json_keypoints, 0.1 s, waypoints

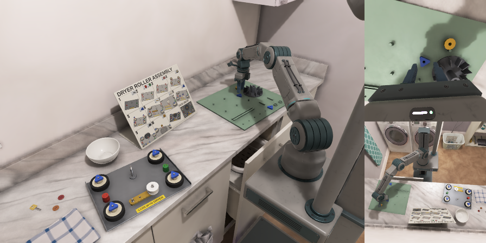R 620 -398 57, 0 -1 -100, 19 -98 0, 42. Base. Camera -138 803 821, 60 -55 -59, -70 -72 -4
{"arm": {"points": [620.1, -397.1, 177.0, 613.7, -367.2, 56.8, 625.6, -428.4, 57.1]}, "base": [0.0, 0.0, 0.000]}

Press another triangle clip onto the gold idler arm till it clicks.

{"arm": {"points": [620.4, -396.3, 165.8, 614.1, -366.3, 45.7, 626.0, -427.5, 46.0]}, "base": [0.9, 0.0, 0.000]}
